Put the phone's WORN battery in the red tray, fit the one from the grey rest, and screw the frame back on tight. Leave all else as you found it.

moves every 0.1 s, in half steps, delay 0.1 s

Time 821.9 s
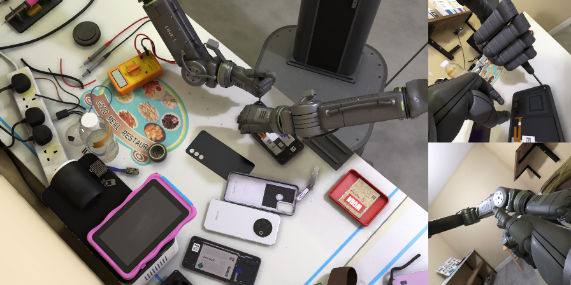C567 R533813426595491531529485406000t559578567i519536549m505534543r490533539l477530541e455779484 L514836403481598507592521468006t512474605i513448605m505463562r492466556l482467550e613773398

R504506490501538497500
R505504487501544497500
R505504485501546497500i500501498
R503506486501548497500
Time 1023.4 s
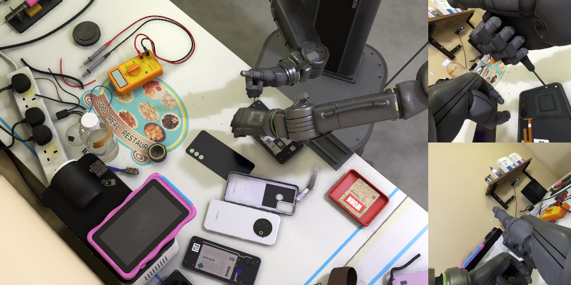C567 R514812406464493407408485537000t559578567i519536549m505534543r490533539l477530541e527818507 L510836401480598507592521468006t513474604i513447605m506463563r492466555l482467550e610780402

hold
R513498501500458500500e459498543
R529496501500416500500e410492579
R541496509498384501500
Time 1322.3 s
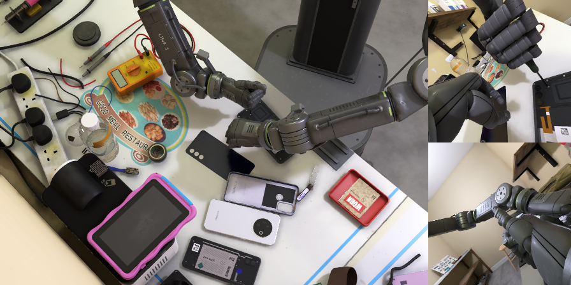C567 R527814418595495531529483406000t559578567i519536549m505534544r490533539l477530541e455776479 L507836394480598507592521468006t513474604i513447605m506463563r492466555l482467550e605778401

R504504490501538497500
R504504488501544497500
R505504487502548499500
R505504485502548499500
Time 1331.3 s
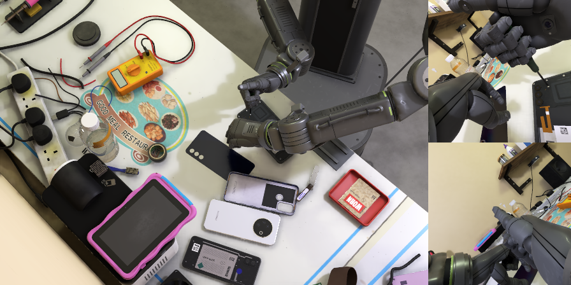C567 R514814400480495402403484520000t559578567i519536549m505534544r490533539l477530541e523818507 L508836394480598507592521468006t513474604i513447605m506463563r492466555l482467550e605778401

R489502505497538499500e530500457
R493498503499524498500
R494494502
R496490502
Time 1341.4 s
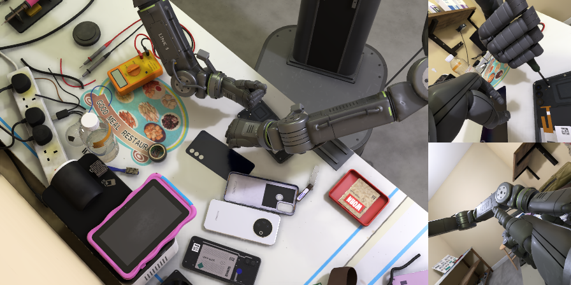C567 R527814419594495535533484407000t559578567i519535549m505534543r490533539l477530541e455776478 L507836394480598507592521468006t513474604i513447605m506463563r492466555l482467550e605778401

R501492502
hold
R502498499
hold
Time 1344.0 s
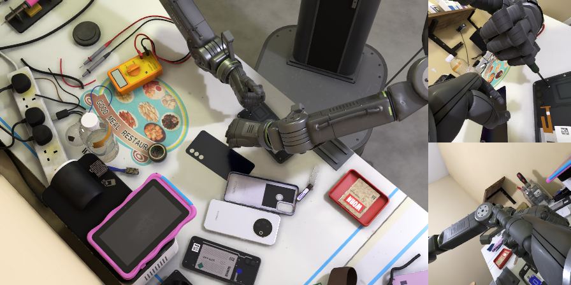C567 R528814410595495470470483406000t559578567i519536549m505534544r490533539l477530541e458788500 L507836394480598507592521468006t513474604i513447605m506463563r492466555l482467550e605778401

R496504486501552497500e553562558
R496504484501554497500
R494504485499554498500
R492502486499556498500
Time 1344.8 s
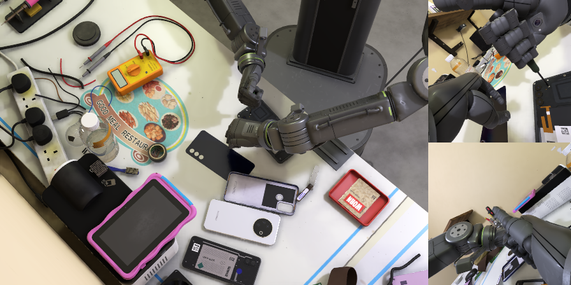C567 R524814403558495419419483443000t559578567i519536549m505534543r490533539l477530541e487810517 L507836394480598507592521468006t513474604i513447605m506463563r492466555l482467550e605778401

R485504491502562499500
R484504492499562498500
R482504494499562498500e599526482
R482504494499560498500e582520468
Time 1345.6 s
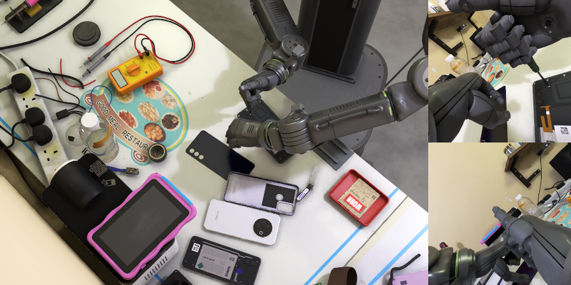C567 R515814400491495401402484509000t559578567i519536549m505534544r490533539l477530541e518818510 L507836394480598507592521468006t513474604i513447605m506463563r492466555l482467550e605778401

R484504504500552500500
R489502505500542500500e543500454
R493498503499528498500e523500467
R496494502
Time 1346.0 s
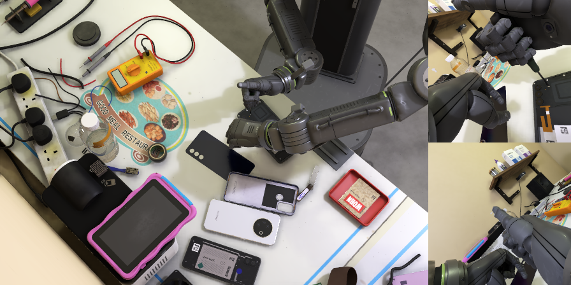C567 R512814400466495406408483534000t559578567i519535549m505534544r490533539l477530541e526818503 L508836394480598507592521468006t513474604i513447605m506463563r492466555l482467550e605778401

R498490501497506499500
R499486503
hold
hold
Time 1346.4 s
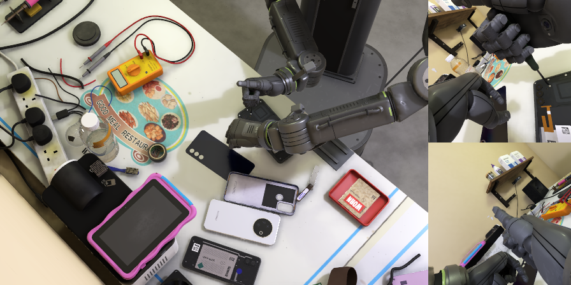C567 R511813400463495407408484537000t559578567i519535549m505534543r490533539l477530541e527818502 L507836394480598507592521468006t513474604i513447605m506463563r492466555l482467550e605778401

hold
hold
R515498500500458500500
R530496500500414500500e376496567
R540494507500382500500e316478579
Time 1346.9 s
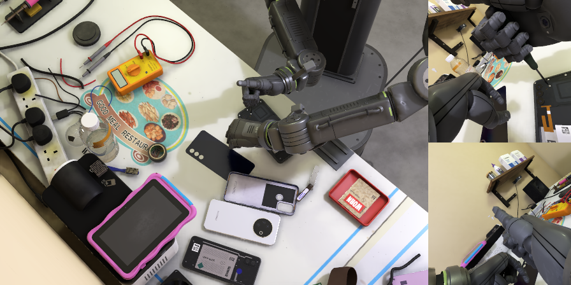C567 R513812399475495403405484526000t559578567i519535549m505534543r490533539l477530541e519819507 L508836394480598507592521468006t513474604i513447605m506463563r492466555l482467550e605778401

R544496516500372500500e292454561
R543498525498370501500e286428533
R541500531498368501500e288404496
R535500537501368502500e292378453
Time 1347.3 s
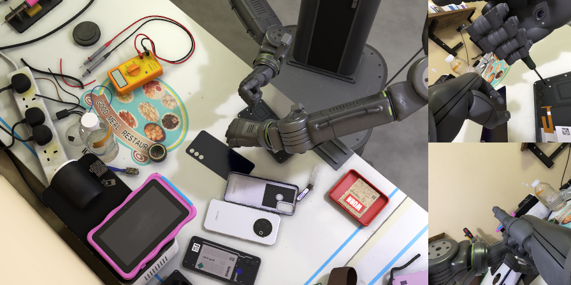C567 R523811402546493412412484456000t559578567i519535549m505534543r490533539l477530541e484809514 L507836394480598507592521468006t513474604i513447605m506463563r492466555l482467550e605778401

R524504542503368503500e309354407
R510506544504370505500e345344374
R498508546504370505500e395356358
R490510550504370505500e443384355
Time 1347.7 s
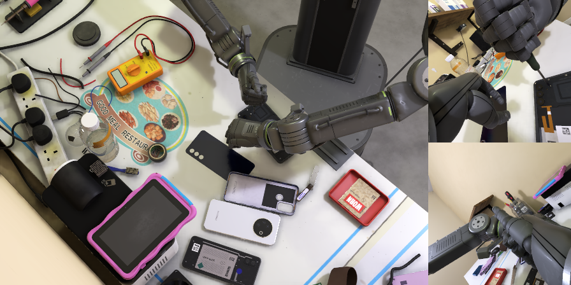C567 R529811410594492468467482407000t559578567i519535549m505534543r490533539l477530541e457786496 L507836394480598507592521468006t513474604i513447605m506463563r492466555l482467550e605778401

R486510549505374507500
R487510536505406507500
R491506521
R498504510
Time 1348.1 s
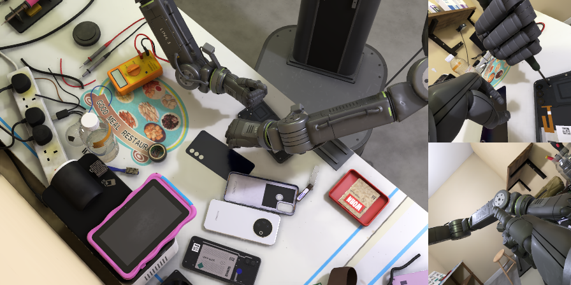C567 R527813418595493530529483406000t559578567i519535549m505534543r490533539l477530541e455776479 L507836394480598507592521468006t513474604i513447605m506463563r492466555l482467550e605778401

R502502506
R503504501
R503504501
hold
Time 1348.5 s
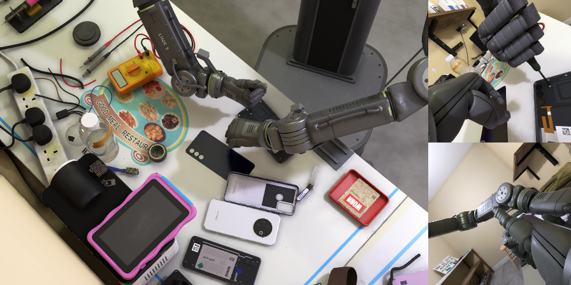C567 R527814419594494535533484407000t559578567i519535549m505534543r490533539l477530541e456776477 L507836394480598507592521468006t513474604i513447605m506463563r492466555l482467550e605778401

hold
R501504502
R500506500
R501506497500510500500
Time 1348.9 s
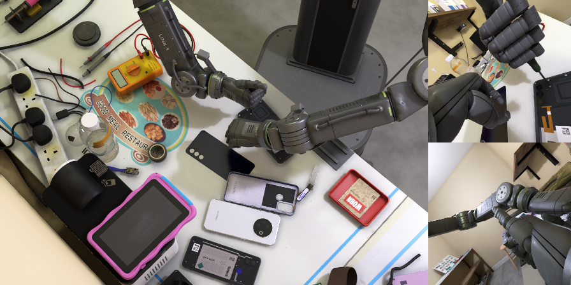C567 R527814419594495535534484407000t559578567i519536549m505534544r490533539l477530541e456776477 L507836394480598507592521468006t513474604i513447605m506463563r492466555l482467550e605778401

R504504494500520500500
R505504491502532499500
R505504487502540499500
R505504485501546497500
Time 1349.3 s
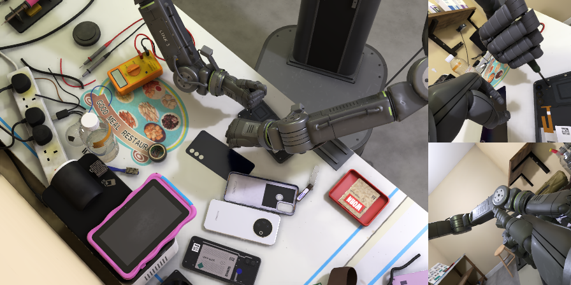C567 R528814417598495520519484403000t559578567i519536549m505534544r490533539l477530541e455777482 L507836394480598507592521468006t513474604i513447605m506463563r492466555l482467550e605778401

R505504485501548497500
R503504486501550497500
R503504486502550499500
R500504485502550499500
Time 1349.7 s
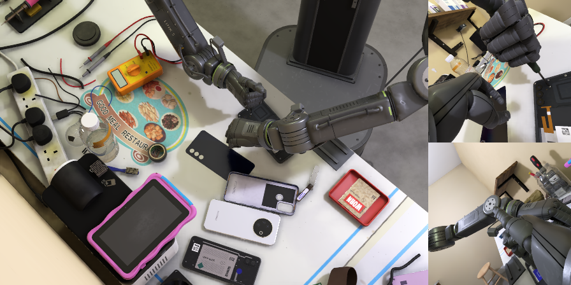C567 R528814413600495492491484402000t559578567i519536549m505534544r490533539l477530541e455782492 L507836394480598507592521468006t513474604i513447605m506463563r492466555l482467550e605778401

R500502485499550498500
R500502485499550498500
R498502486499550498500
R496502484501552497500
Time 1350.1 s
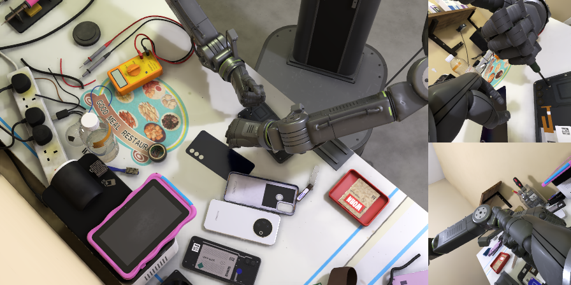C567 R528814410593495464463483409000t559578567i519536549m505534543r490533539l477530541e460790501 L507836394480598507592521468006t513474604i513447605m506463563r492466555l482467550e605778401

R496502484501552497500
R494502485499554498500e576568557
R492502486500556500500e587568552
R489502485499560498500e597566546
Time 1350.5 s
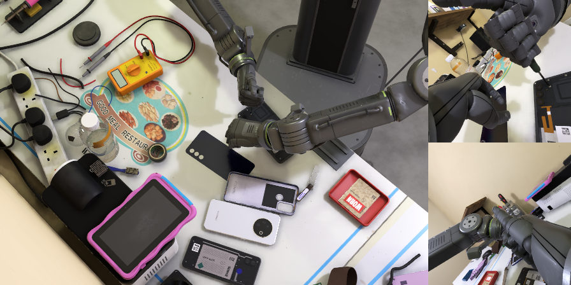C567 R526814406578495437437484424000t559578567i519536549m505534543r490533539l477530541e471801511 L507836394480598507592521468006t513474604i513447605m506463563r492466555l482467550e605778401

R488502486499562498500e604564536
R486504486500562500500e606556525
R486504488502562499500e608550513
R485504489502562499500
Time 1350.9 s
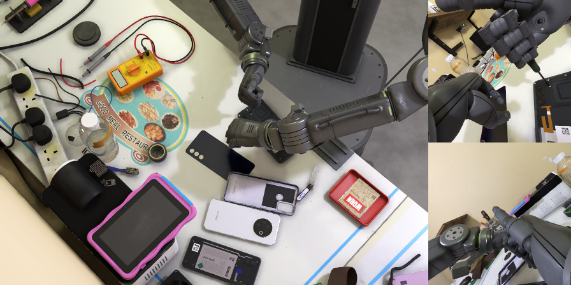C567 R523814403551495414415483451000t559578567i519536549m505534543r490533539l477530541e489811516 L507836394480598507592521468006t513474604i513447605m506463563r492466555l482467550e605778401

R484504492501562497500
R482504493499562498500
R482502494499562498500
R481502497500562500500
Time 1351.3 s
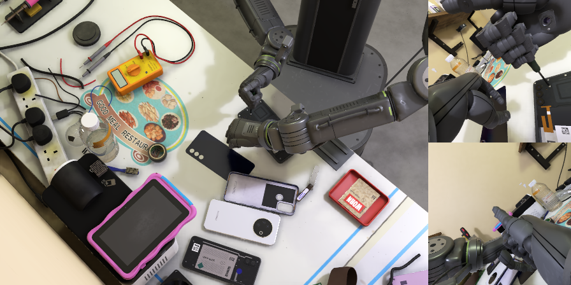C567 R519814400517495402403484484000t559578567i519535549m505534543r490533539l477530541e506816515 L507836394480598507592521468006t513474604i513447605m506463563r492466555l482467550e605778401

R480502500500562500500
R481502501499562498500
R481502501499560498500
R484502503499552498500e563502450
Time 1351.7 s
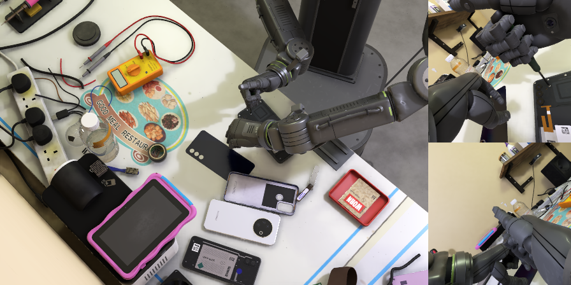C567 R514814400482495402403484519000t559578567i519535549m505534543r490533539l477530541e522818508 L508836394480598507592521468006t513474604i513447605m506463563r492466555l482467550e605778401

R488502503500542500500e537500454
R493498503e515500468
R496494502499514498500
R498490501
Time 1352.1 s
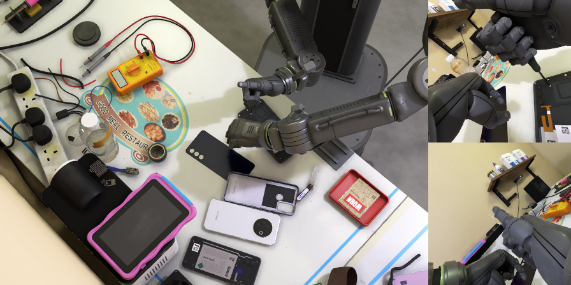C567 R512814400464495407408483536000t559578567i519535549m505534543r490533539l477530541e527818502 L507836394480598507592521468006t513474604i513447605m506463563r492466555l482467550e605778401

R499486503
hold
hold
hold
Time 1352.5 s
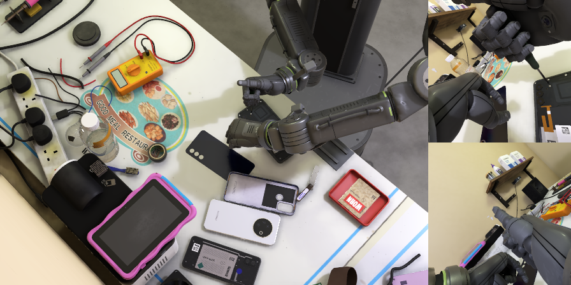C567 R512813400463495407408484537000t559578567i519535549m505534543r490533539l477530541e527818502 L508836394480598507592521468006t513474604i513447605m506463563r492466555l482467550e605778401

hold
R511498500498464501500
R524496501498430501500e401498559
R533496506498404501500e351488569
R538498512500396500500e330472560
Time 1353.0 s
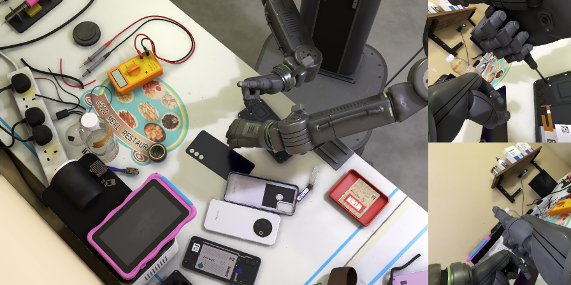C567 R515812399486494401402484515000t559578567i519535549m505534543r490533539l477530541e514818510 L508836394480598507592521468006t513474604i513447605m506463563r492466555l482467550e605778401

R537500517501394502500
R536500519501392502500
R532500525500392500500
R525504529500398500500
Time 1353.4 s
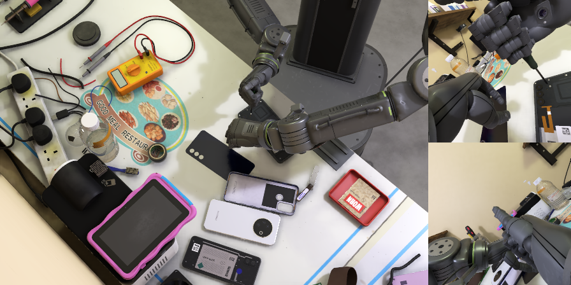C567 R523812402546494412412484455000t559578567i519535549m505534543r490533539l477530541e485809515 L507836394480598507592521468006t513474604i513447605m506463563r492466555l482467550e605778401

R515508524503428501500
R505510513
R502508506503484501500
R503504503
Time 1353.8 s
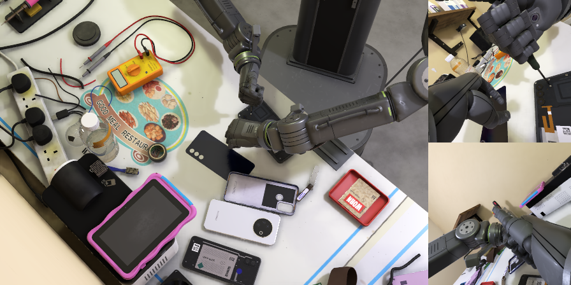C567 R526813406576494435435484425000t559578567i519535549m505534543r490533539l477530541e472801512 L507836394480598507592521468006t513474604i513447605m506463563r492466555l482467550e605778401

R503504503
R503504501
R501504502
hold
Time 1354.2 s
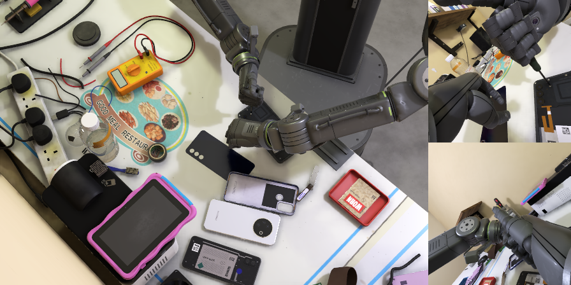C567 R526814406577494437437484424000t559578567i519535549m505534543r490533539l477530541e471801511 L507836394480598507592521468006t513474604i513447605m506463563r492466555l482467550e605778401

hold
hold
R502496499
R500492500
R501490502
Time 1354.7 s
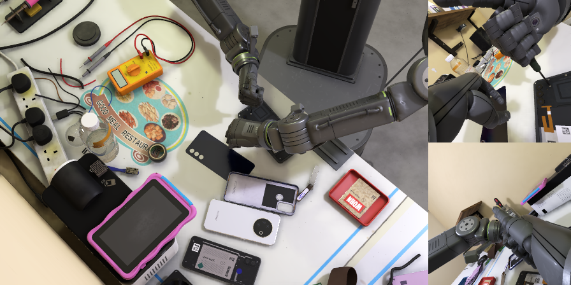C567 R526814406577494437437484424000t559578567i519535549m505534543r490533539l477530541e471801511 L507836394480598507592521468006t513474604i513447605m506463563r492466555l482467550e605778401

hold
hold
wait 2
R500502500
hold
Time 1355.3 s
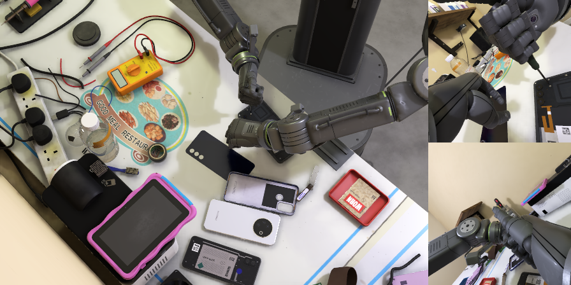C567 R526813406577494437437484424000t559578567i519535549m505534543r490533539l477530541e471800512 L507836394480598507592521468006t513474604i513447605m506463563r492466555l482467550e605778401

R503504501
R503504501
R503506501
hold
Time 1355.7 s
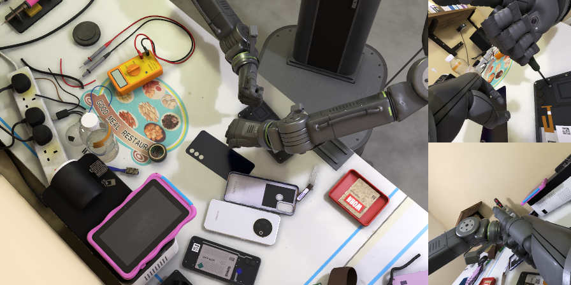C567 R526814406577494437437484424000t559578567i519535549m505534543r490533539l477530541e471801511 L507836394480598507592521468006t513474604i513447605m506463563r492466555l482467550e605778401

hold
hold
R501502502
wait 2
R501504502
R499506503500502500500
R496508502500510500500
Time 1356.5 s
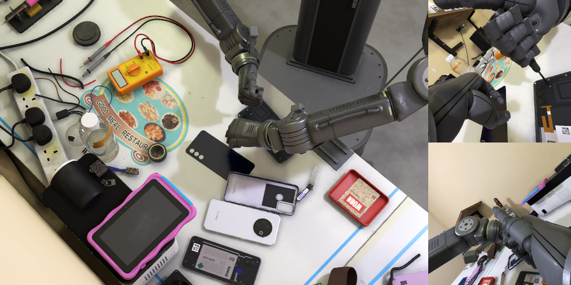C567 R526814406577495437437484424000t559578567i519536549m505534544r490533539l477530541e471801511 L507836394480598507592521468006t513474604i513447605m506463563r492466555l482467550e605778401

R495506498500520500500
R495506493499530498500e544530516
R492506492499538498500
R492506492499542498500
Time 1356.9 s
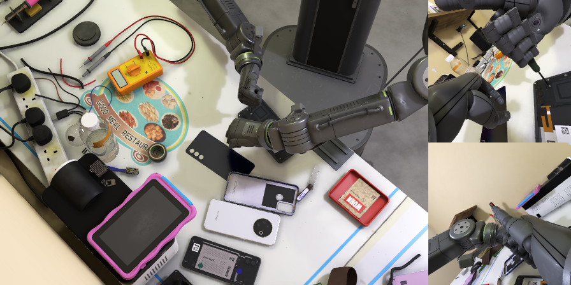C567 R525814405567495426426484434000t559578567i519536549m505534544r490533539l477530541e478805514 L508836394480598507592521468006t513474604i513447605m506463563r492466555l482467550e605778402

R490506491499544498500
R488506492499546498500
R486506493499548498500
R487506495499548498500
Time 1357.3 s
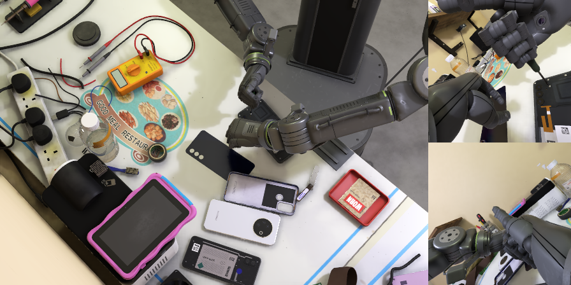C567 R522814402545496411412484456000t559578567i519536549m505534544r490533539l477530541e490811516 L508836394480598507592521468006t513474604i513447605m506463563r492466555l482467550e605778402

R485506495499548498500
R486506497499546498500
R486506497497548499500
R486506497497548499500
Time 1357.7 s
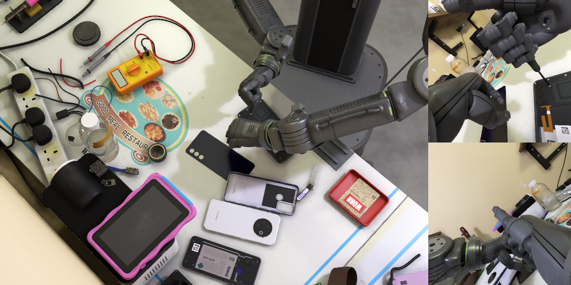C567 R519814401520496402403484481000t559578567i519536549m505534544r490533539l477530541e504816515 L508836394480598507592521468006t513474604i513447605m506463563r492466555l482467550e605778402

R484506498497548499500
R485506500497546499500
R484506503497546499500e561510464
R484506503497546499500
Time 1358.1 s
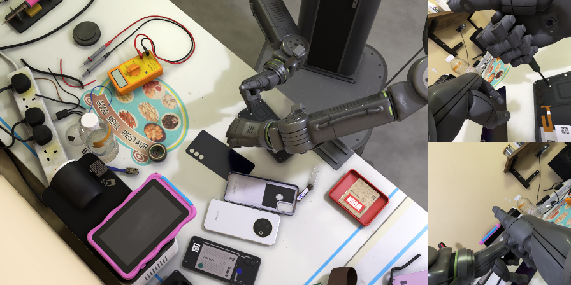C567 R515814400492496400402484508000t559578567i519536549m505534544r490533539l477530541e516818510 L508836394480598507592521468006t513474604i513447605m506463563r492466555l482467550e605778402

R486506502497546499500
R486506504497542499500
R489506505498536501500
hold
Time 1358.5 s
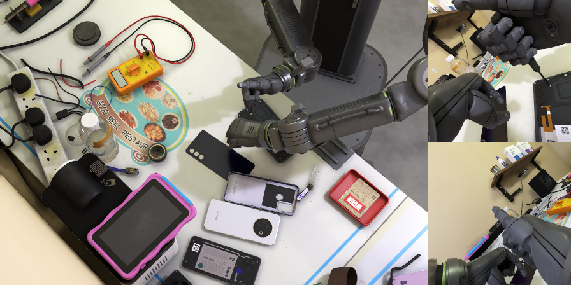C567 R512814400468496405407484532000t559577567i519535549m505534543r490533539l477530541e525819504 L508836394480598507592521468006t513474604i513447605m506463563r492466555l482467550e605778401

R498506505497512499500
hold
hold
hold
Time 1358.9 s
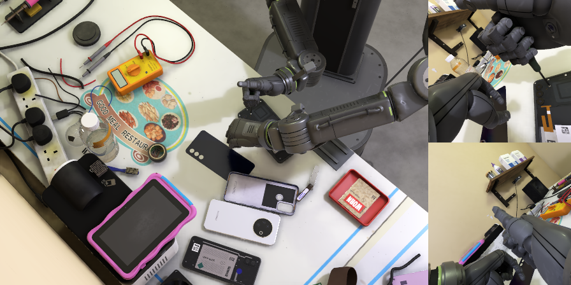C567 R512815401464496407408484536000t559577567i519535549m505534544r490533539l477530541e527818503 L508836394480598507592521468006t513474604i513447605m506463563r492466555l482467550e605778401

hold
R499500503
R498494501
R498490501
R501486502
R501488502
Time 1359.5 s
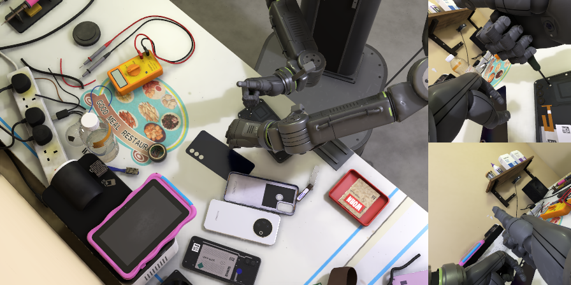C567 R511813400464495407408484537000t559578567i519535549m505534543r490533539l477530541e527818503 L507836394480598507592521468006t513474604i513447605m506463563r492466555l482467550e605778401

R501494502498500501500
hold
hold
R490496506 L474500515
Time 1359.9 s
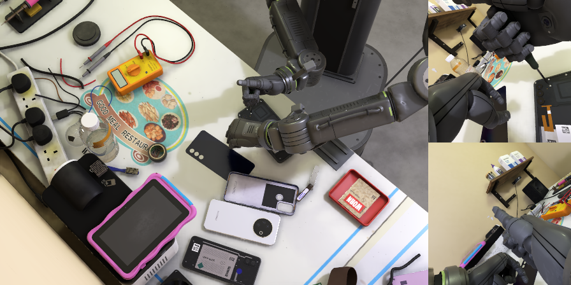C567 R511813400464495407408484537000t559578567i519535549m505534543r490533539l477530541e527818502 L508836394480598507592521468006t513474604i513447605m506463563r492466555l482467550e605778401

R479492511500496500500e492500516 L444500528
R464492517500478500500 L423498539
R455496521500454500500e423496576 L417498541
R449498528498436501500e383486594 L418498543
